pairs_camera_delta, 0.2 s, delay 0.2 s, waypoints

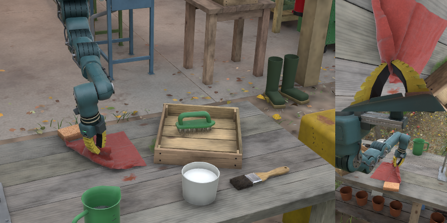R -243 134 1780, 11 81 58, 53 -54 65, 2. Base. Camera 983, 2 -89 -45

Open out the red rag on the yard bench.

position x=-36 y=+34 z=-33 rotation rx=-6.9 ry=+22.3 rz=+14.7 grip=+3 | base forward=+0 left=+0 turn_left=+0.0
